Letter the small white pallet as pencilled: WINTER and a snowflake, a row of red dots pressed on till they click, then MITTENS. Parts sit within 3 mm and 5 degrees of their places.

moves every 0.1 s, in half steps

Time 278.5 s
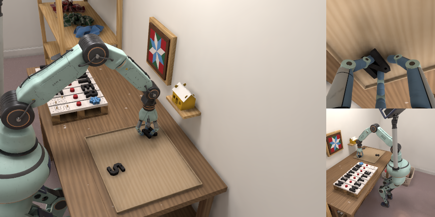C536 R506764563500600500411500546036t500476647i522513646m476514647e448643535

Rt500506499i496498500
Rt500506499i496498500
Rt500506499i496498500
Rt500505500i496498500
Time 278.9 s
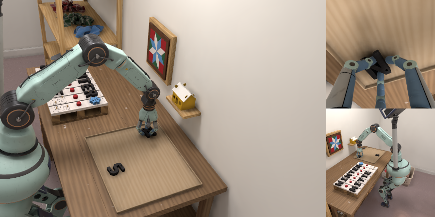C536 R506764563500600500411500546031t500482647i518511646m473516647e448643535

Rt500505500i496498500
Rt500501499i496497500
Rt500502499i500499500
Rt500505498i496497498m507496498
Rt500509497i492496496m511494496
Rt500510496i489494494m513492495
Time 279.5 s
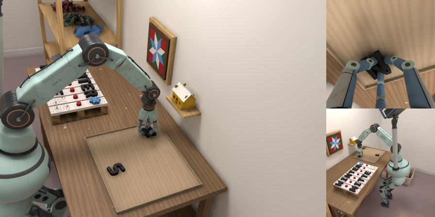C536 R506764563500600500411500546027t500484647i516509647m474515647e448643535

hold
hold
Rm512494496
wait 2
R500488500
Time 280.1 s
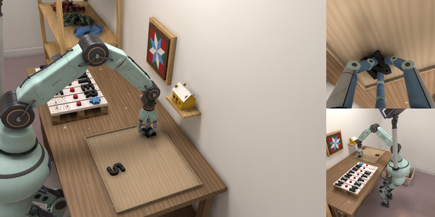C536 R506764563500600500411500546025t500485646i516509646m475514647e448643535

R498474500498498500500
R489458502500494500500
R474446507500490500500
R444442515500480500500i489495495m512496496
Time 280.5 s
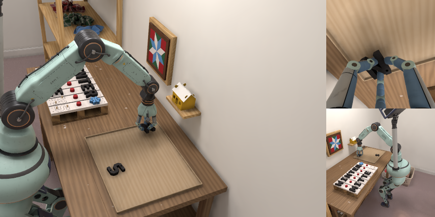C536 R503755564500600500409500542025t500485646i516509646m475514647e443636533

R416448521500472500500
R396454527500466502500t500508496i490494495m511494496
R388462529500462502500
R384466529500456502500
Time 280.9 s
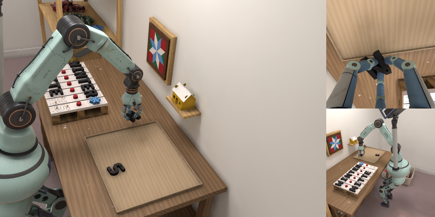C536 R482745569501600500402501518025t500486646i516509646m475514647e428623532

R384466529500454502500
R386468529500454502500
R386472529500452502500
R381476530500450502500
